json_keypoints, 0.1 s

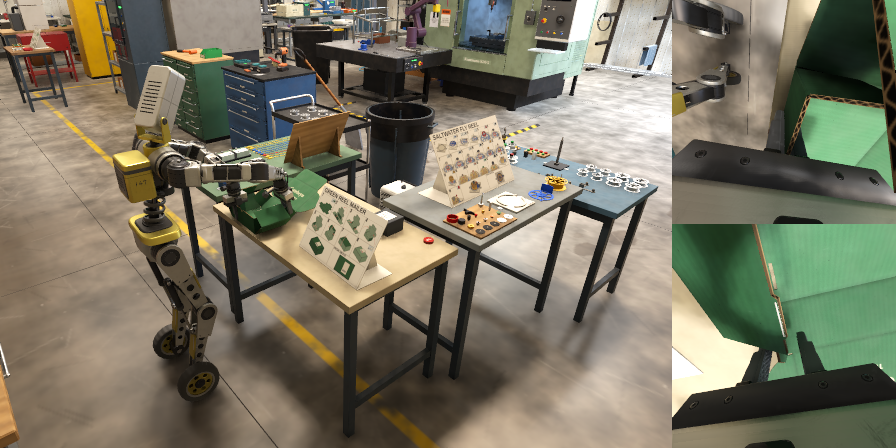R 563 -151 76, 25 5 -97, -4 100 4, 36. L 374 22 26, 1 -7 -100, 100 0 1, 3. Base. Camera -488 -1926 1120, 53 70 -48, 80 -61 0
{"right": {"points": [534.0, -157.6, 192.1, 564.4, -179.1, 74.7, 562.3, -123.5, 77.1]}, "left": {"points": [373.2, 29.8, 145.3, 385.2, 21.6, 25.6, 362.4, 21.6, 25.5]}, "base": [0.0, 0.0, 0.000]}

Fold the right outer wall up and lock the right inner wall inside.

{"right": {"points": [534.6, -157.4, 192.4, 564.6, -179.1, 74.9, 562.5, -123.4, 77.3]}, "left": {"points": [372.5, 29.5, 138.3, 382.7, 21.2, 18.6, 362.7, 21.5, 18.6]}, "base": [0.1, 0.0, 0.000]}
